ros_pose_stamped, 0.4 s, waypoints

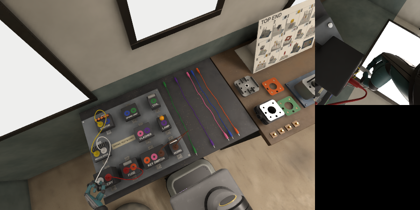R 384 420 123, 77 -55 -33, 58 81 0, 0, tips 15 30 90, 15 48 92, 6 38 53. Base. Camera 282 130 901, 35 -11 -93, -45 -89 -6
pose: {position: {x: 0.3835, y: 0.4199, z: 0.1228}, orientation: {x: 0.250, y: 0.777, z: -0.176, w: 0.550}}
gripper: {position: 0.0002}
thumb: {thumb_x: 0.0154, thumb_y: 0.0300, thumb_z: 0.0899}
index: {index_x: 0.0153, index_y: 0.0478, index_z: 0.0917}
middle: {middle_x: 0.0055, middle_y: 0.0378, middle_z: 0.0530}
base: {forward: 0.0000, left: 0.0000, turn_left: 0.000}

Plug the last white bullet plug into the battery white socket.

pose: {position: {x: 0.3822, y: 0.4190, z: 0.1057}, orientation: {x: 0.249, y: 0.778, z: -0.178, w: 0.549}}
gripper: {position: 0.0000}
thumb: {thumb_x: 0.0190, thumb_y: 0.0531, thumb_z: 0.0737}
index: {index_x: 0.0213, index_y: 0.0248, index_z: 0.0717}
middle: {middle_x: 0.0055, middle_y: 0.0378, middle_z: 0.0528}
base: {forward: 0.0000, left: -0.0001, turn_left: 0.000}
